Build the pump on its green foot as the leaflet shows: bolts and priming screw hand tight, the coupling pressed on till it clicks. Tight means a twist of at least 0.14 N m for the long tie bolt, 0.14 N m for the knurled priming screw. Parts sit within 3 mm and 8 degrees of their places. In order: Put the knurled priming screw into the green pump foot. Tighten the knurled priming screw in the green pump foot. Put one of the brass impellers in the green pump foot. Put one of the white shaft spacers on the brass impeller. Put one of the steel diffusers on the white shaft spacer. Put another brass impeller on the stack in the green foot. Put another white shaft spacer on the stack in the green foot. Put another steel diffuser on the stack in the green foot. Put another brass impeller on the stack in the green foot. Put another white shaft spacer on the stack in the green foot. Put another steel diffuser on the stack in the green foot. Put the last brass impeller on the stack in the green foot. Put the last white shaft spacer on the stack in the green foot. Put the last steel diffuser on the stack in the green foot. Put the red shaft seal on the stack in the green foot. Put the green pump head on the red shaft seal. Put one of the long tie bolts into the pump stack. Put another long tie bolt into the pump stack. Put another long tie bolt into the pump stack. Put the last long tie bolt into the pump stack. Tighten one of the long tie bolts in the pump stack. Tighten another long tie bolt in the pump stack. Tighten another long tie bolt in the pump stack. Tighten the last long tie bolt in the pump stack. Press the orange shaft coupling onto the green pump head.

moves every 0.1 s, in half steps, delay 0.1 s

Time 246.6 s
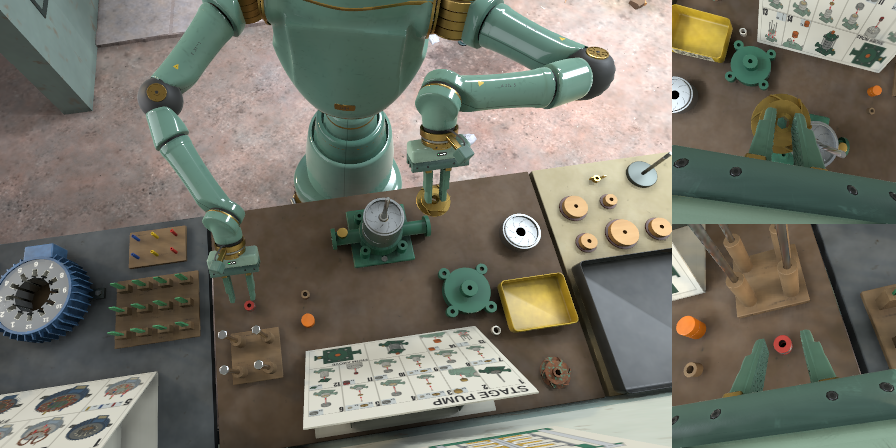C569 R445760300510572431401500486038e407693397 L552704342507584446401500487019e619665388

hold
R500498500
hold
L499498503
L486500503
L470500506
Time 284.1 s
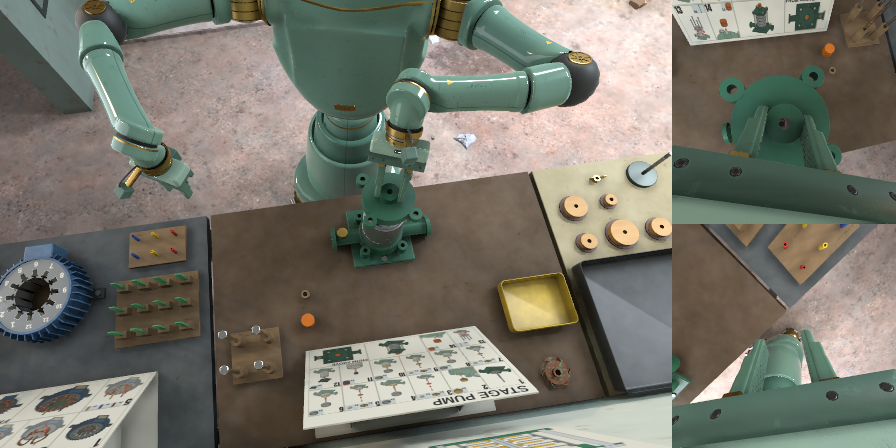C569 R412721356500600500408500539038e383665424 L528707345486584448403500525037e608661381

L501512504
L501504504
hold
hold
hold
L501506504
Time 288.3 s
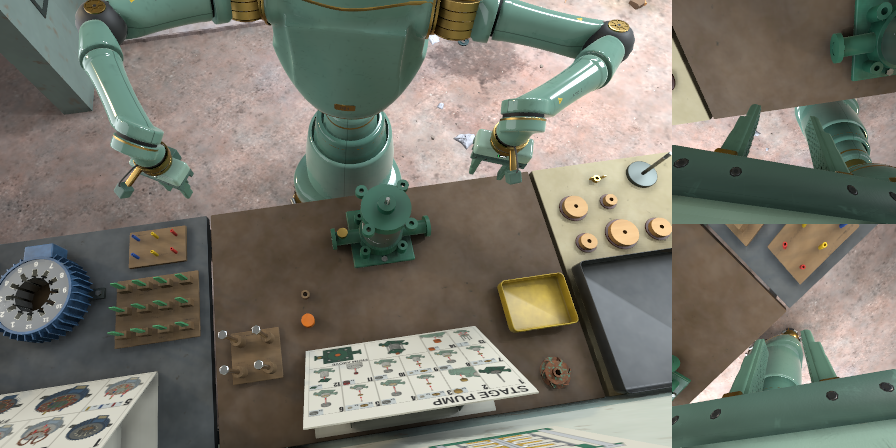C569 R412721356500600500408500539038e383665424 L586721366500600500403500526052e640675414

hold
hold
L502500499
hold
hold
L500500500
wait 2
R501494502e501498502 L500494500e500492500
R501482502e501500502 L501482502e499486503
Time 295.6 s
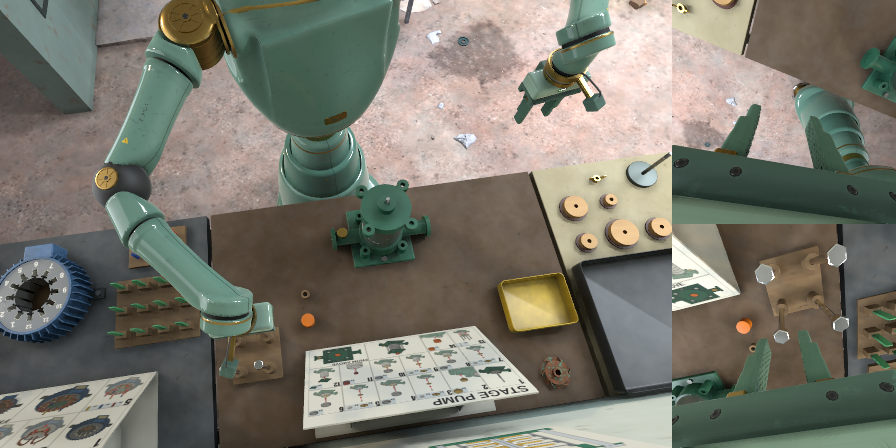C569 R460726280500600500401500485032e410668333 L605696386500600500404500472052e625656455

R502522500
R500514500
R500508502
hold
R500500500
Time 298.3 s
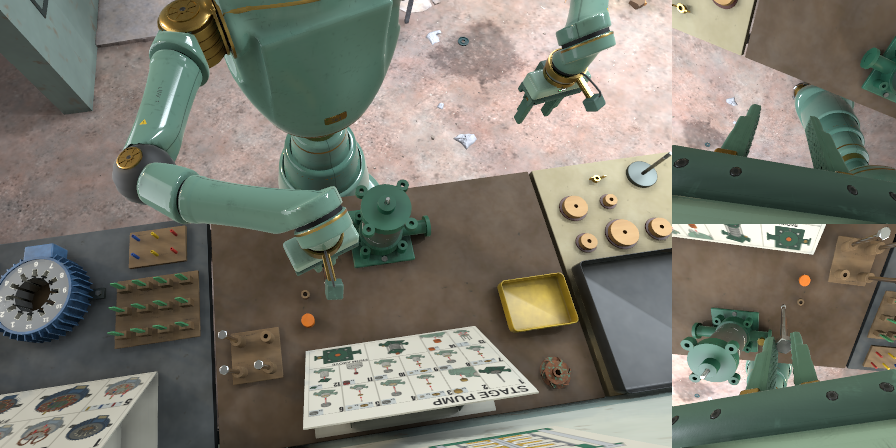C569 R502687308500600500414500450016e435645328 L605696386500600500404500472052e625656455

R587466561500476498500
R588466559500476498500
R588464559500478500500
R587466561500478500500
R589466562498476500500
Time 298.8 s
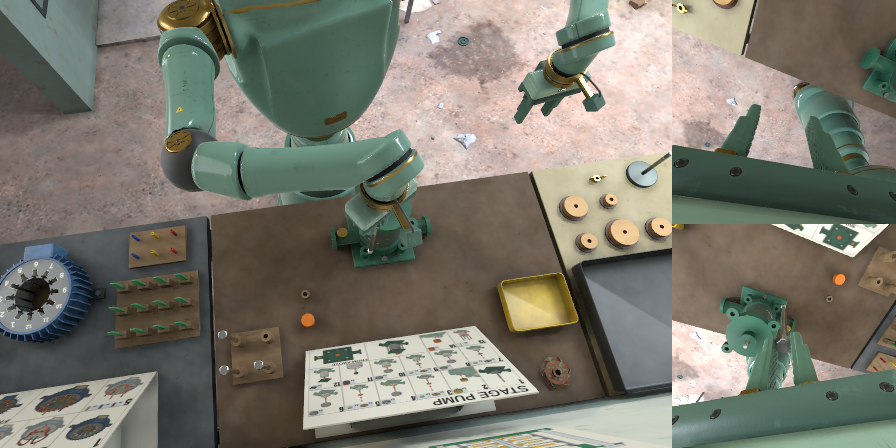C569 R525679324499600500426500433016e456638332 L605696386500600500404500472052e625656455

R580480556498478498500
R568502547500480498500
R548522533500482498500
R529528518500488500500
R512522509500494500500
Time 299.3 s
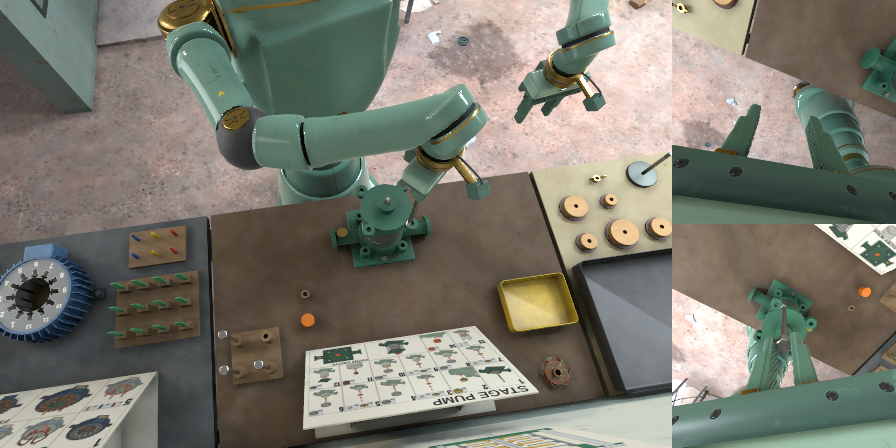C569 R543678336500600500439500420016e472640338 L606696386500600500404500472052e625656455

hold
hold
hold
R498500500
hold
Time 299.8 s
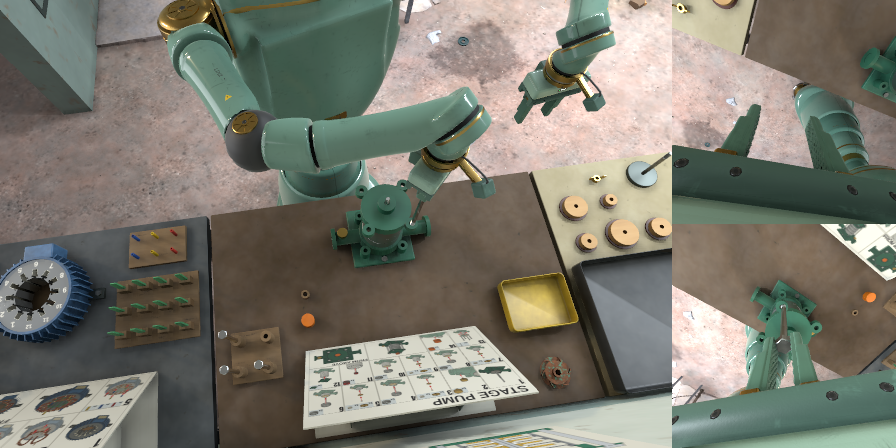C569 R544680336500600500441500420016e472641338 L606696386500600500404500472052e625656455

hold
R498500502
hold
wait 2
R498498508
R497500514500500498500
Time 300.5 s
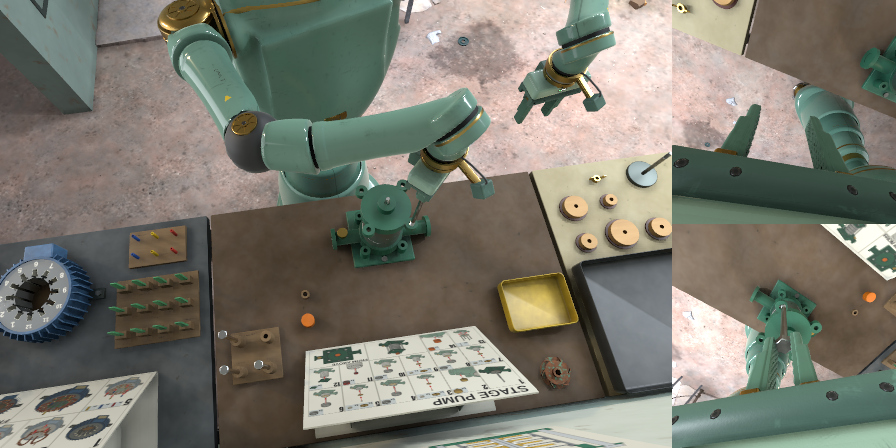C569 R543681337500600500441500420016e472641338 L606696386500600500404500472052e625656455

R498504512
R499510506
R500514502
R500516500
R500514500
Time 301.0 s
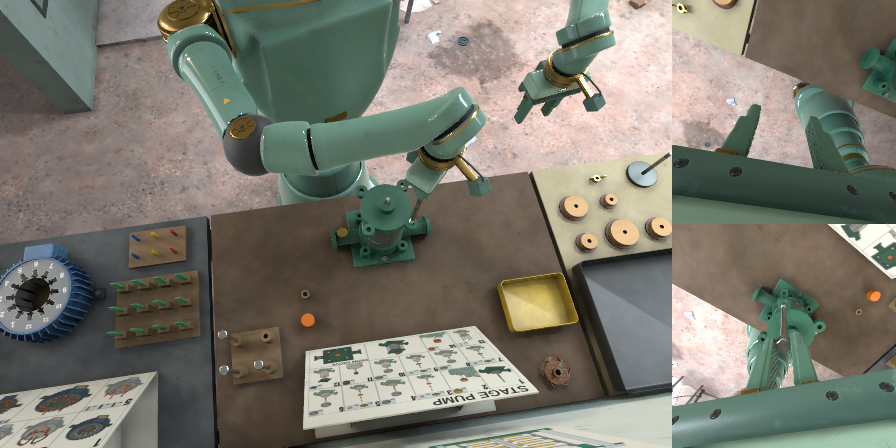C569 R543682338500600500441501420016e471642337 L605696386500600500404500472052e625656455

hold
hold
hold
R498504500
R498496500
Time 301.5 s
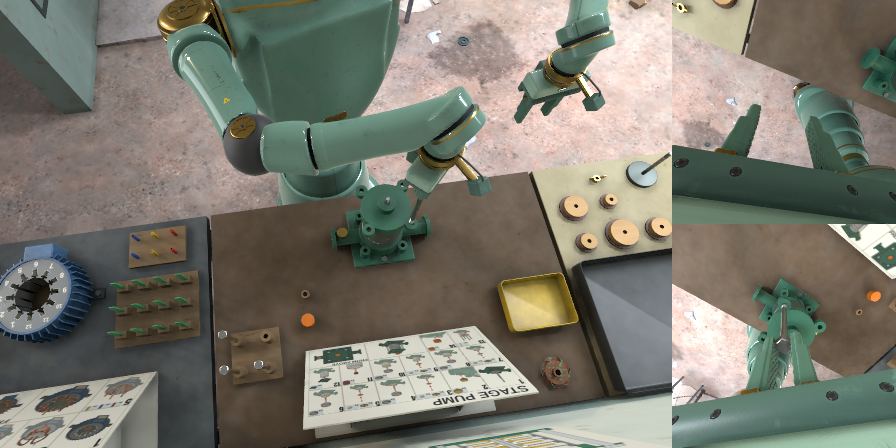C569 R543682339501600500441501420016e471642337 L605696387500600500404500472052e625656455

R498488498
R500482500
R500484502
R500492502498500500500
hold
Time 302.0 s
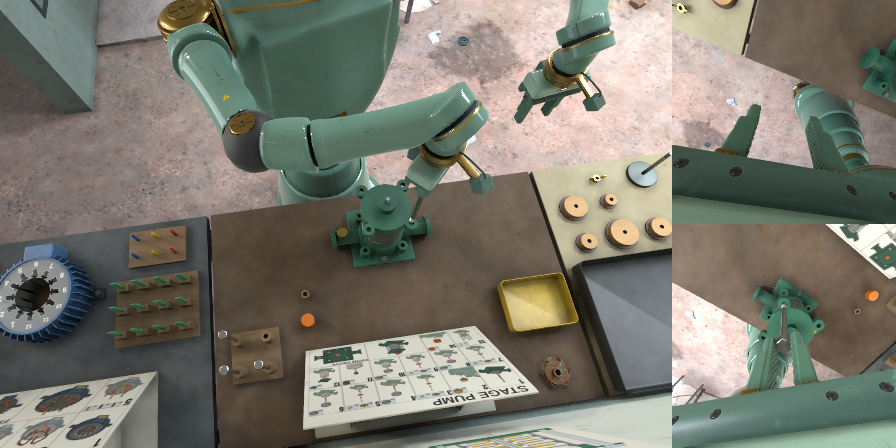C569 R543680338500600500441500420016e471640338 L606696387500600500404500472052e625656455

hold
R500502500
R500506502
R500508502
R498510500
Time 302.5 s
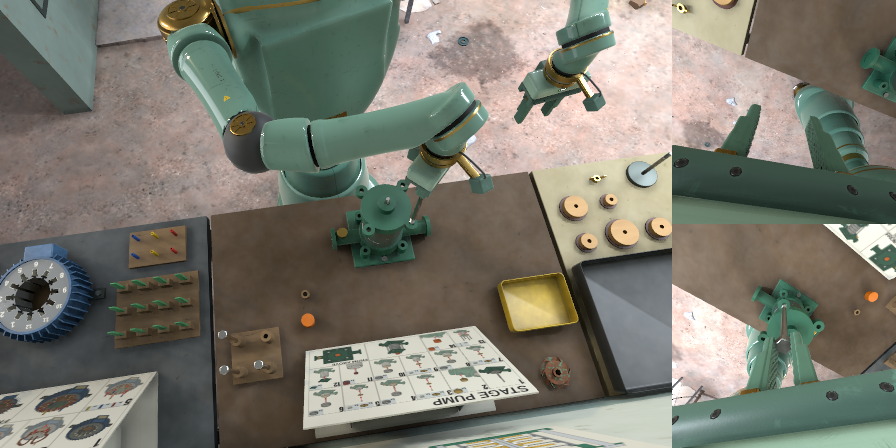C569 R543681338500600500441500420016e471641338 L606696386500600500404500472052e625656455

R498514500
R500516502
R500510502
hold
hold
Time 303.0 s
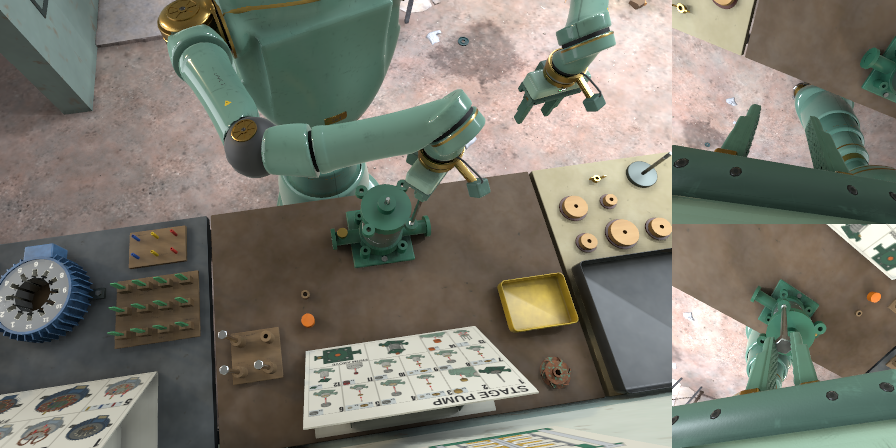C569 R543684338500600500441500420016e471643337 L606696386500600500404500472052e625656455

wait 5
R500512502
R500528502
R500554500
R500572500
R498582502
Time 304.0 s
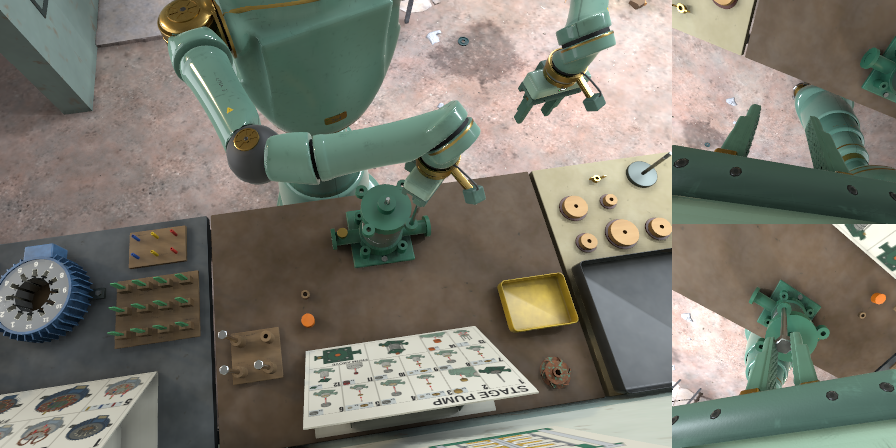C569 R544695338500600500441500420016e471651336 L606696386500600500404500472052e625656455

R498578502
R500564502
R500550502
R500534502
R500520502
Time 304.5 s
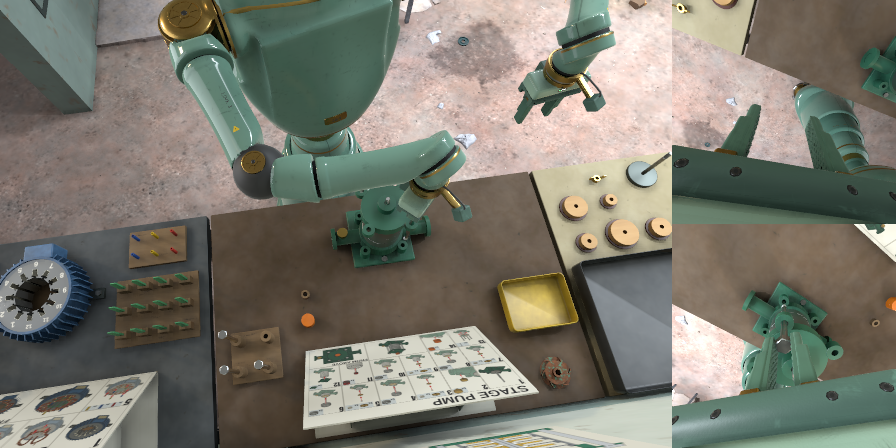C569 R544711338500600499440500420016e470662336 L606696386500600500404500472052e625656455

R500508502
hold
hold
hold
R498510502
R498522500502500500500
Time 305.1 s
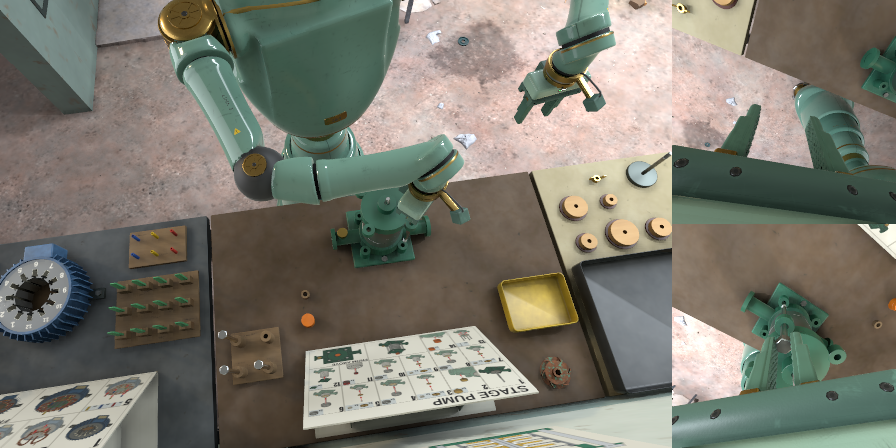C569 R543712338501600499440500420016e470663336 L606696386500600500404500472052e625656455

R498530500
R498530500
R500524502
R500518502
R500514502
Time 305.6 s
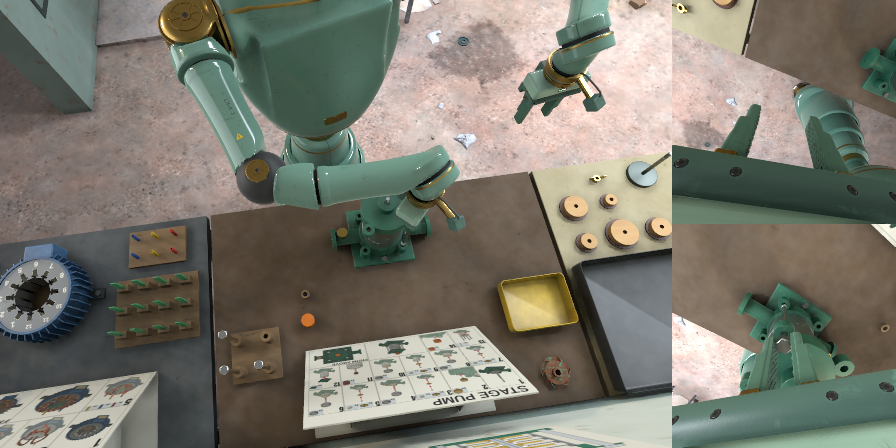C569 R544720338500600500440500420016e470668337 L606696386500600500404500472052e625656455

R498514502
R498508502
R499502504
hold
hold
R499502504500500500516
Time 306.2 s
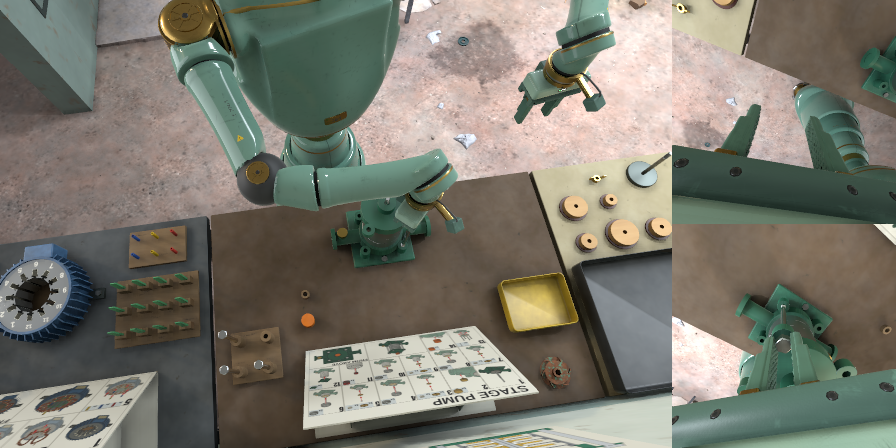C569 R543721338500600500440500420016e470669337 L605696386500600500404500472052e625656455

R499500504
R498480500
R493460494500502500500
R473456482500506500500
R449464469500512500500
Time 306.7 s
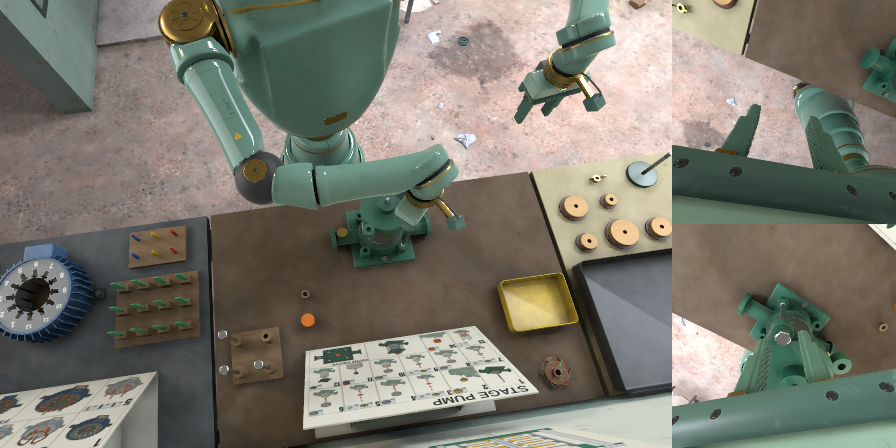C569 R541716336500600500439500421032e468665335 L606696387500600500404500472052e625656455

R423482455500516500500
R407496446500520500500
R402506443502522502500
R399508444502524502500
R399508444502522502500
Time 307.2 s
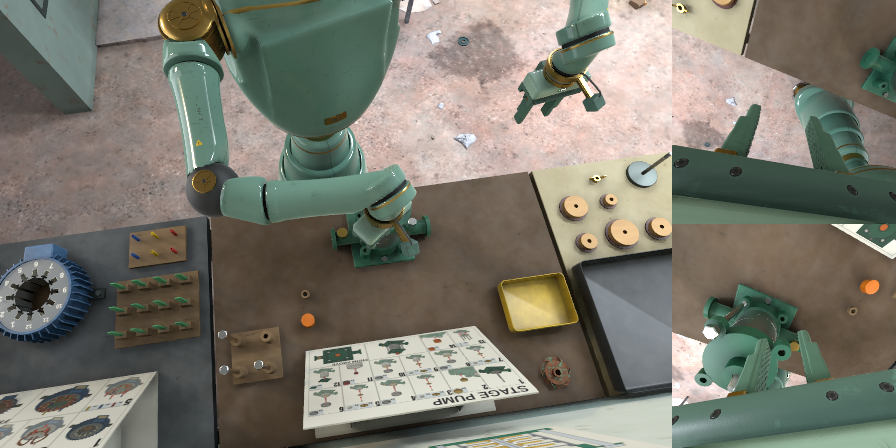C569 R519714323500600500426500433032e445664329 L605696386500600500404500472052e625656455

R400506442500522500500
R402506443500522500500
R401508445500524502500
R402508443500522502500
R402506443500522502500
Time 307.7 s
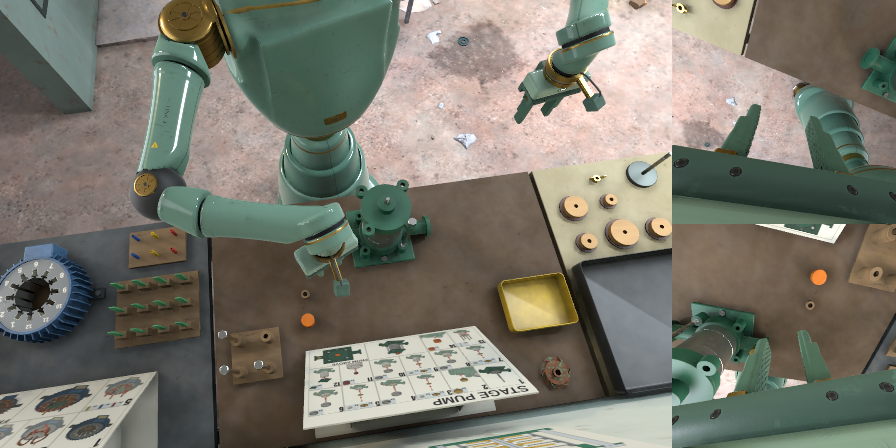C569 R493716308500600500414500449032e423665329 L605696386500600500404500472052e625656455

R402506443500522500500
R401506445500522500500
R401508445500522500500
R402506443500522502500
R402506443500522502500
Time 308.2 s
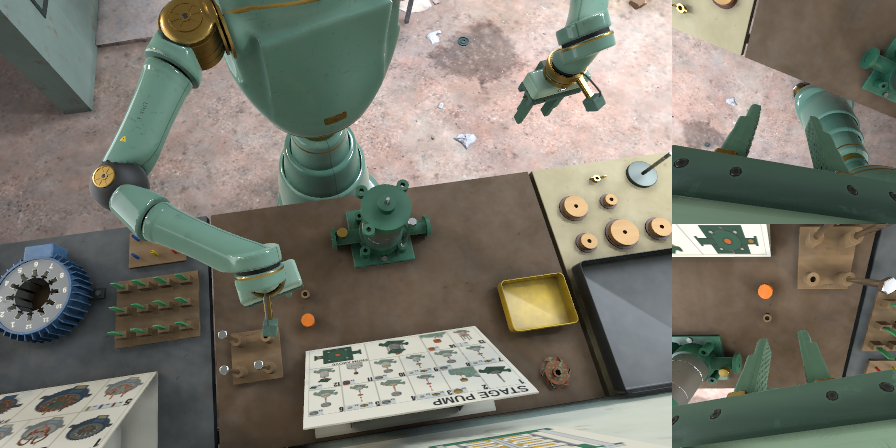C569 R468718292500600500405500468032e407665334 L605696386500600500404500472052e625656455

R403506445500522502500
R407506448500522500500
R416504452500520500500
R438504465500514502500
R464502478500508502500
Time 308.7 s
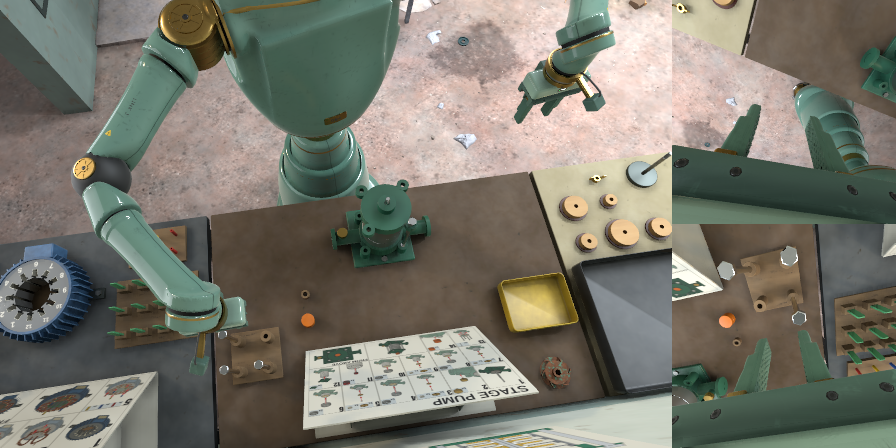C569 R445720279500600501401500485032e400665337 L605696386500600500404500472052e625656455

R484500490
R495500497498502500500
hold
R500498502
hold
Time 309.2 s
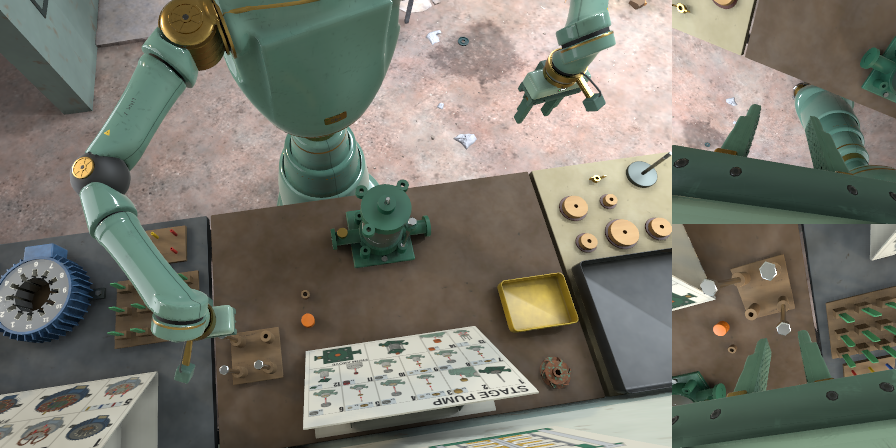C569 R443720278500600500401500487032e399666337 L605696386500600500404500472052e625656455

R500500500
R500512500
R502524498
R500530498
R500532498
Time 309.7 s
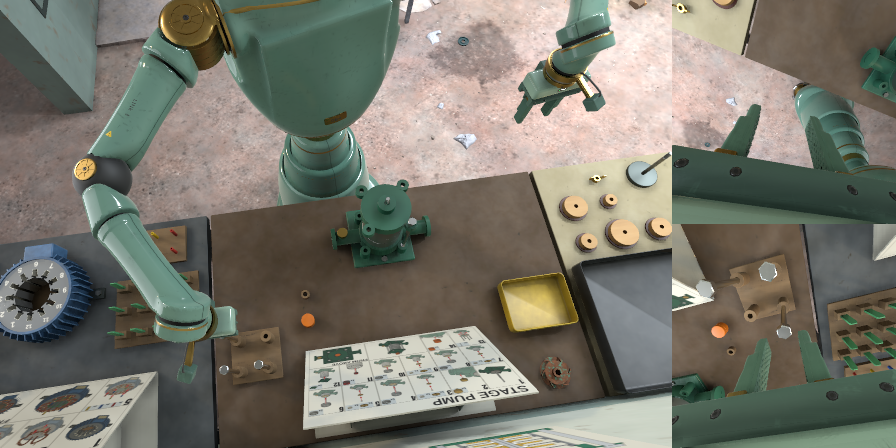C569 R444724278500600500401500487032e400667337 L605696386500600500404500472052e625656455

R500530500
R500524502
R500516502
R500508500e502496498
hold
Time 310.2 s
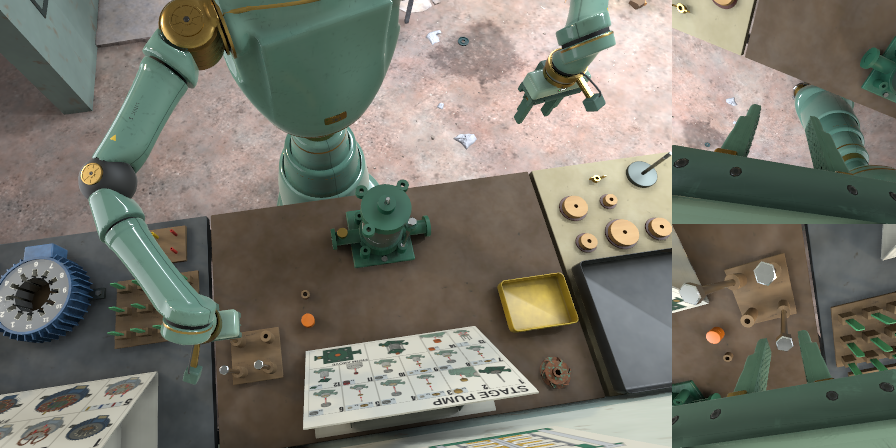C569 R443730277500600500401500487032e401669337 L605696386500600500404500472052e625656455

hold
hold
R500500502500500500468
hold
hold
R500498500
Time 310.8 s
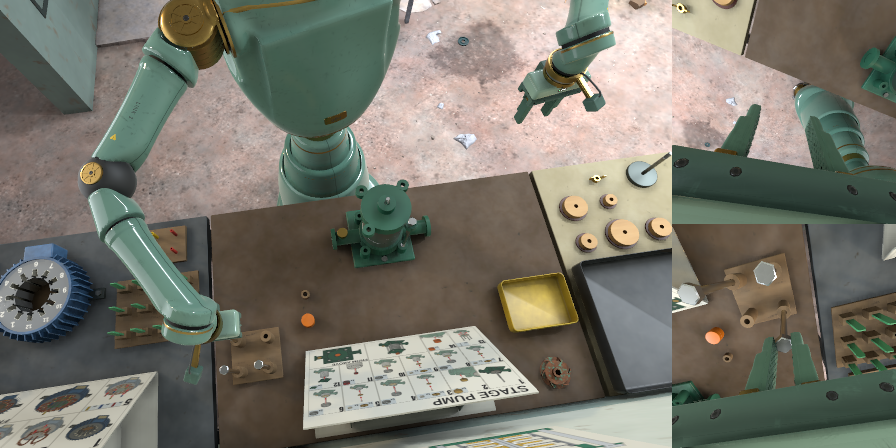C569 R444730278500600500401500487016e401669337 L605696386500600500404500472052e625656455

R500496500
R500480500
R500460500
R500430502
R502404502
R509392508500496500500
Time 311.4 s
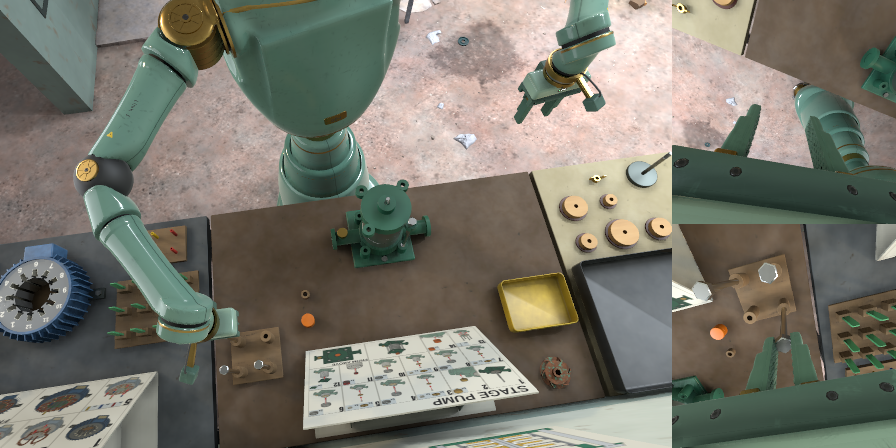C569 R444720278500600500401500487016e400664337 L605696386500600500404500472052e625656455

R521396519500492500500
R543418538502482500500
R564442556502472500500
R578458567500466500500
R581464572500466500500
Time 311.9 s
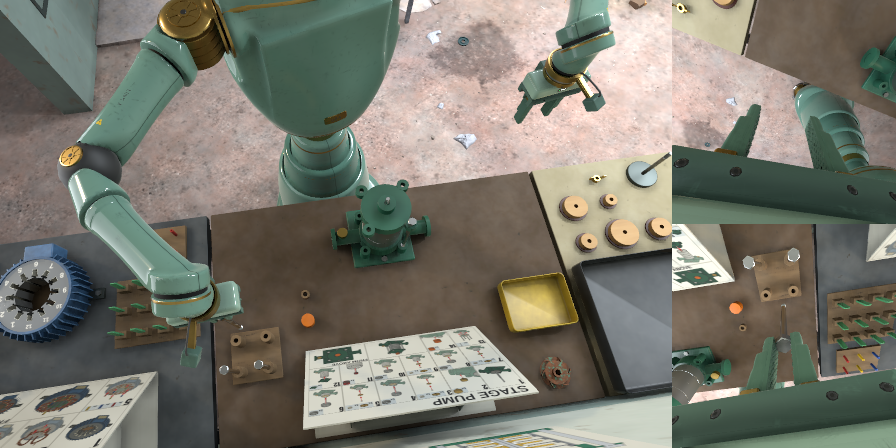C569 R454699286500600500404500471016e401656335 L605696386500600500404500472052e625656455

R583466572502466500500
R585466573502464498500
R583466572502464498500
R583466572500464500500
R583466572500464500500
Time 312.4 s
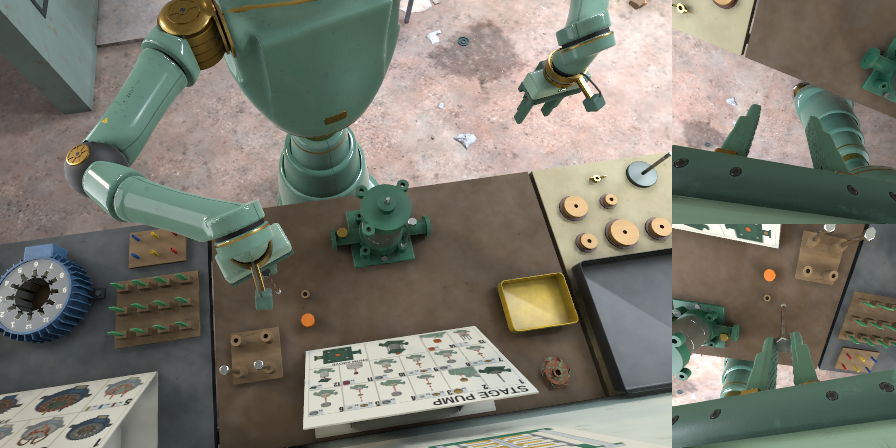C569 R475690305500600500418500443016e410650332 L605696386500600500404500472052e625656455

R583466572502466500500
R583466571502466500500
R581466570500464498500
R581466572500464498500
R581466572500466500500
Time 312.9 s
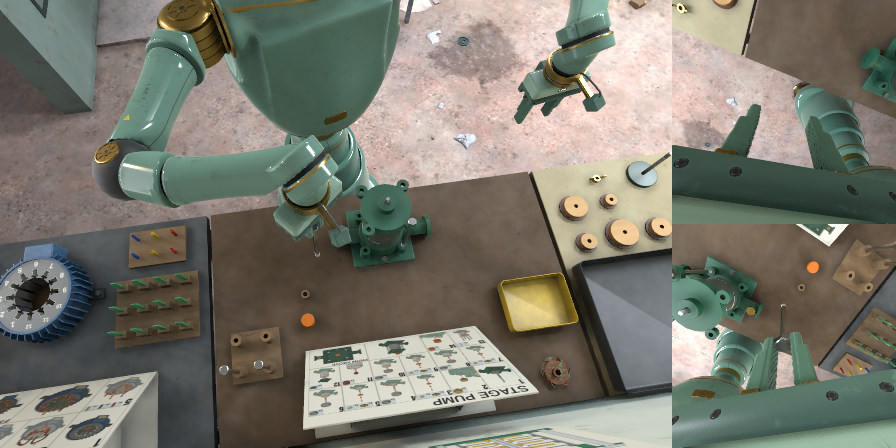C569 R496681323500600500440500420016e427643329 L606696386500600500404500472052e625656455

R581466570500466500500
R581466570500466498500
R581466570500466498500
R581466572500466500500
R581466572500464500500
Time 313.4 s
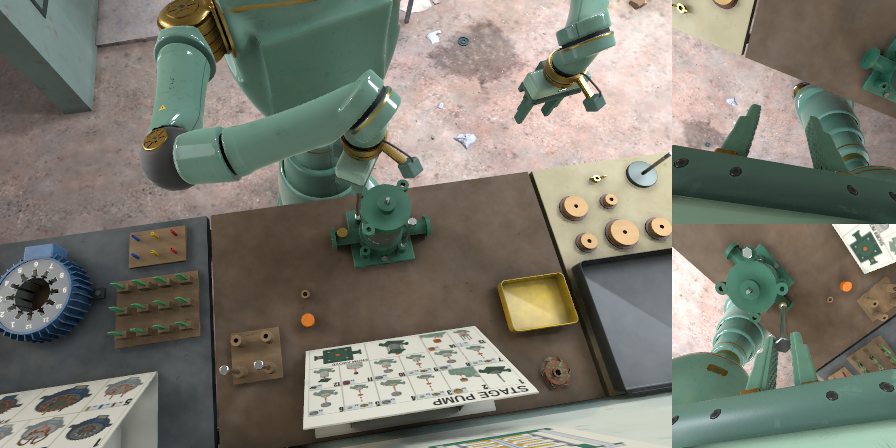C569 R517673342500600500467500406016e450636331 L605696386500600500404500472052e625656455

R579468570500464498500
R576478565500464498500
R569496559500466498500
R550532545500468498500
R531560529500470500500
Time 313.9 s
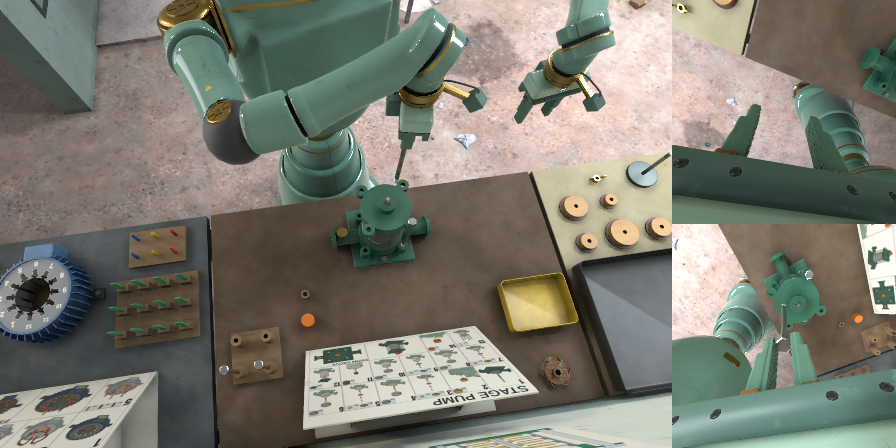C569 R537669359500600500499500400016e471636339 L606696386500600500404500472052e625656455

R516560513500476500500
R507540506500486500500
R503520505500494498500
hold
hold
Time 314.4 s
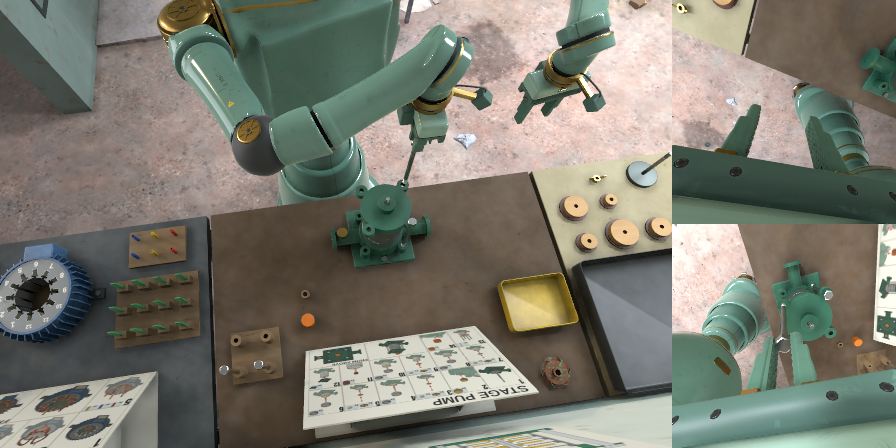C569 R540680362500600500514500401016e474645338 L606696386500600500404500472052e625656455

hold
R494504499
R490510498
R492512498
R496510501500500502500
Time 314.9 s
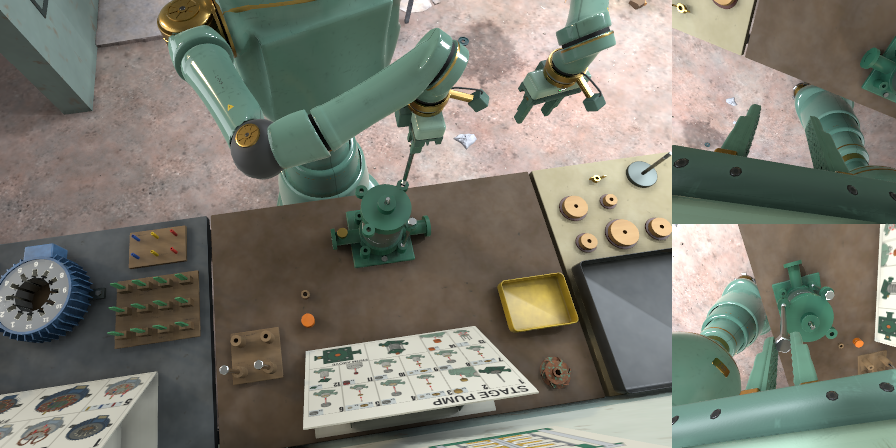C569 R539681362500600500513500401016e473646338 L605696386500600500404500472052e625656455

R500514502
R500516502
R500516500
hold
hold
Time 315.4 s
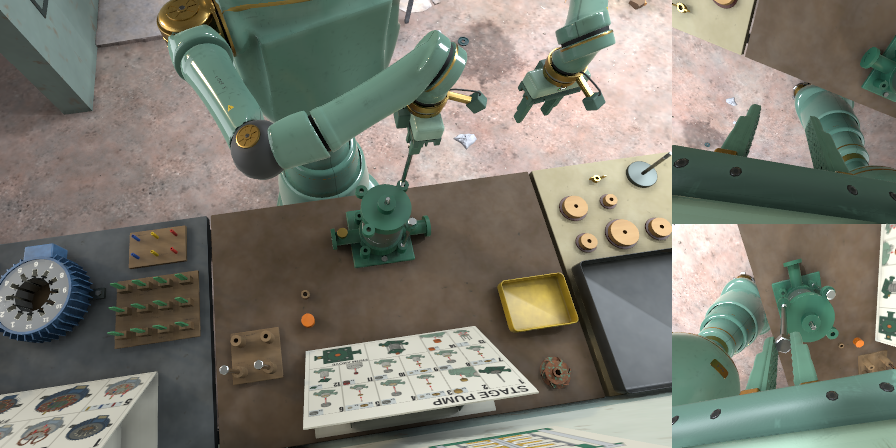C569 R539682362500600500513500401016e473647338 L605696387500600500404500472052e625656455

hold
R498506500
R498496500
R498490500
R498484500
R500486502
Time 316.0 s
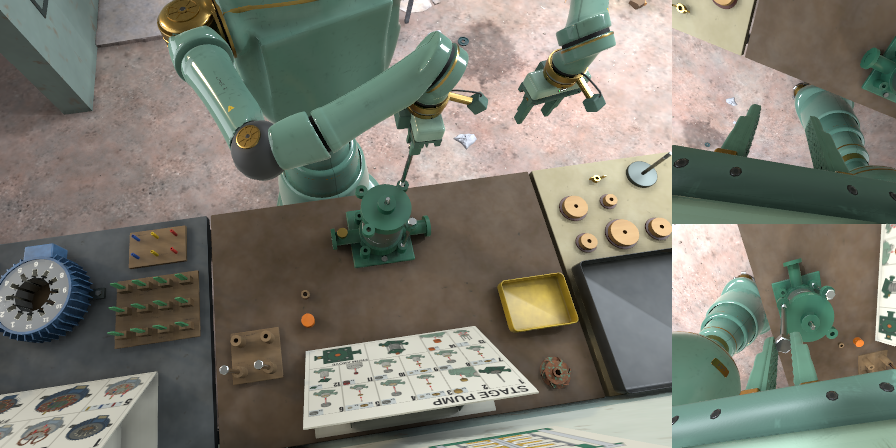C569 R539682362499600500513500401016e473645338 L606696386500600500404500472052e625656455

hold
hold
hold
R498502502500500498500
R498504502
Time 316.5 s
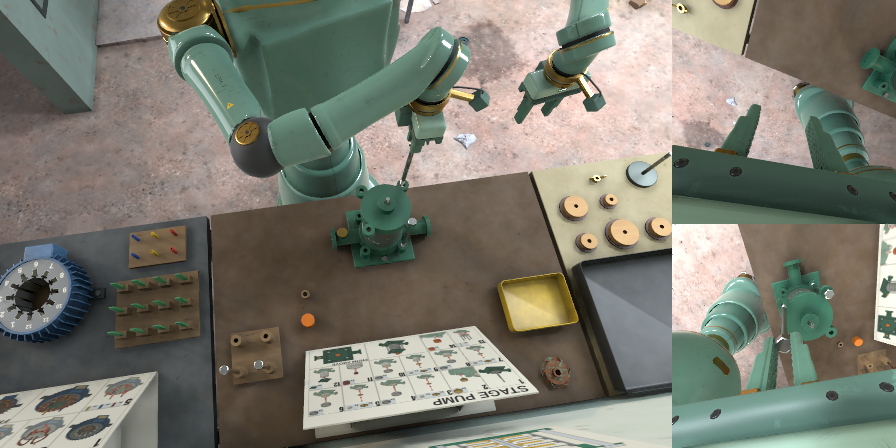C569 R539681362500600500513500401016e473645338 L606696386500600500404500472052e625656455

R500508502500500498500
R500510500
R500514500
R498518502
R498512502
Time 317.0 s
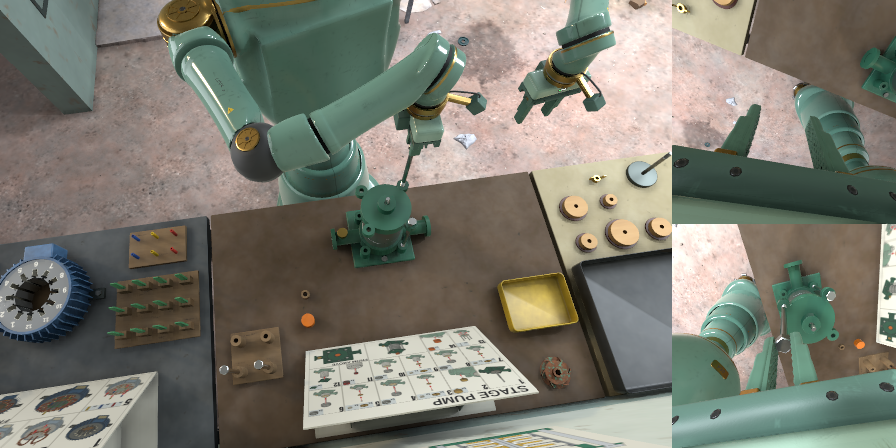C569 R539684362501600500513500401016e472648337 L606696386500600500404500472052e625656455

hold
hold
hold
R500512502
R500528502
R500554502
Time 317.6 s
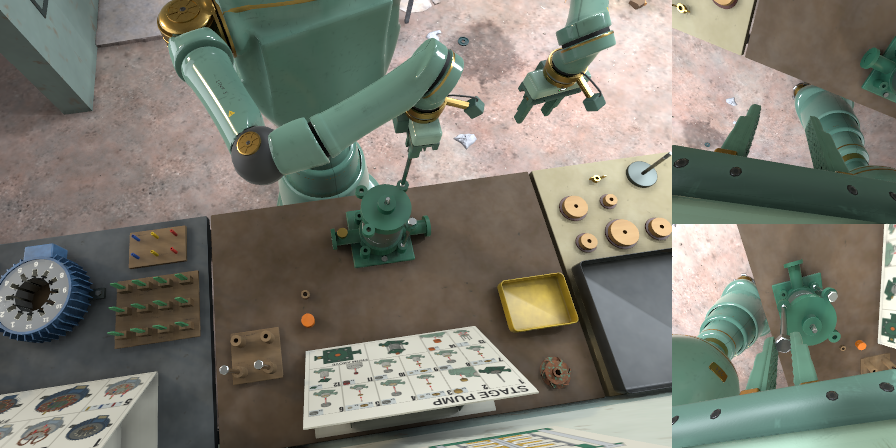C569 R539687362501600500513500401016e472651337 L605696386500600500404500472052e625656455

R498574500
R498584500e498576502
R498578502e497574505
R498566502
R498550502
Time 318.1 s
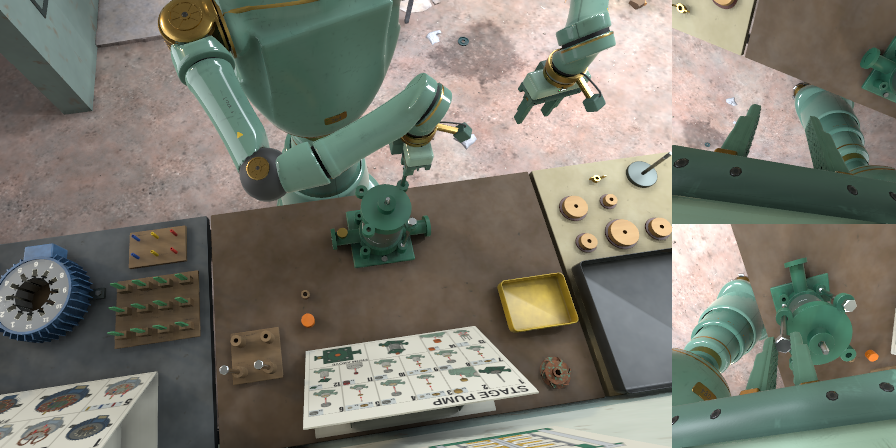C569 R539707362501600500513500401016e471668338 L606696386500600500404500472052e625656455

R500534502
R500520502
hold
R498502502
hold
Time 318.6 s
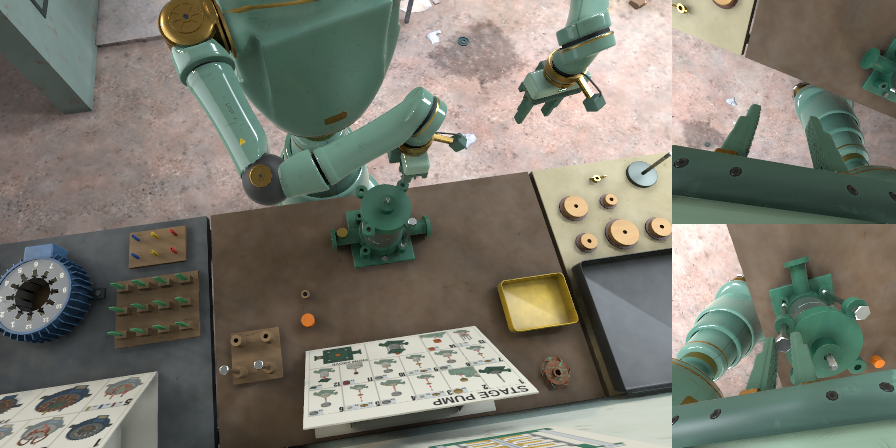C569 R539712362501600500513500401016e471673338 L606696386500600500404500472052e625656455

hold
R500510500502500502500
R500522500501500504500
R500530500
R500530500
R500524500
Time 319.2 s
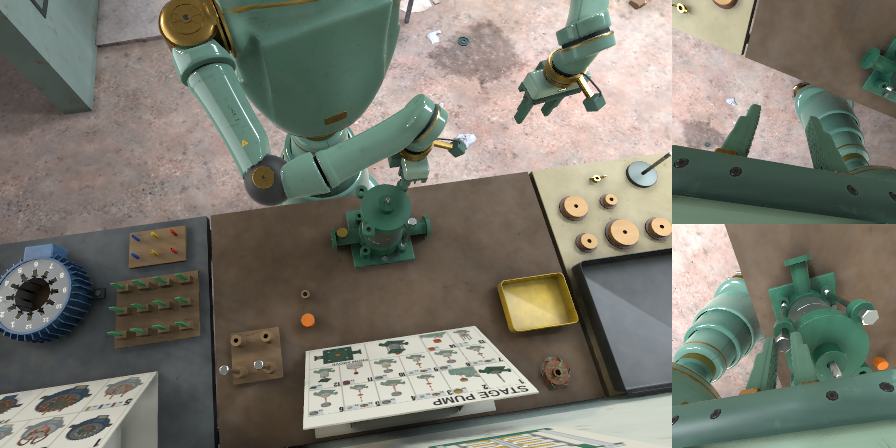C569 R540718362499600501513501401016e471677340 L606696386500600500404500472052e625656455

R498516500
R498514500
R500514500
R500514502
R498514500
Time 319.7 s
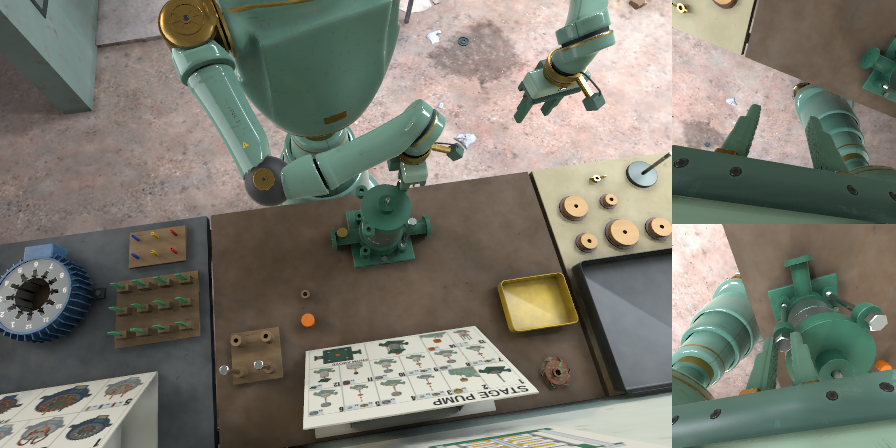C569 R540720362500600500513500401016e471678340 L605696387500600500404500472052e625656455

hold
hold
R498506502
R498496500
R498478500
R498460502
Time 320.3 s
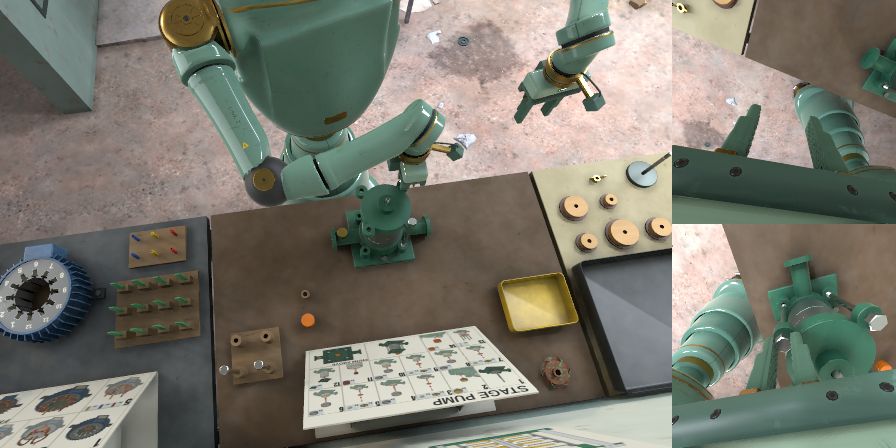C569 R540720361499600500513501401016e471677340 L606696386500600500404500472052e625656455

R500462502
R500474502
R500488500
hold
hold
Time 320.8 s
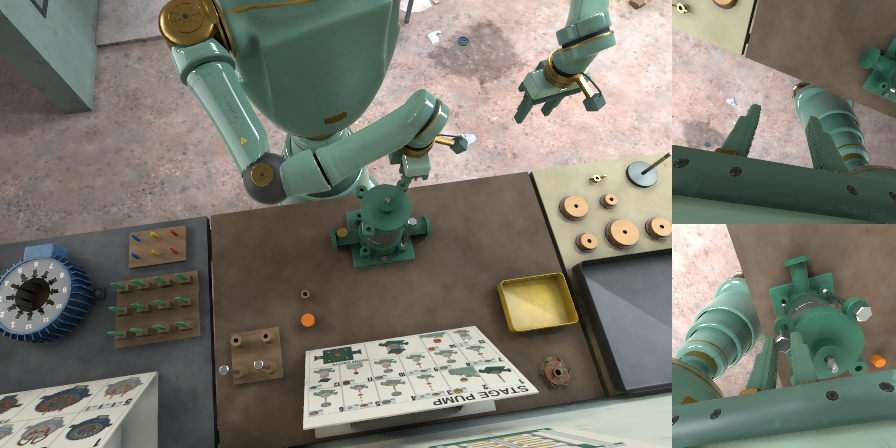C569 R540713362499600500513500401016e472672339 L606696386500600500404500472052e625656455

hold
R498506502
R498516502500500498500
R498524500
R498528500e496534507
R500524500e498528508
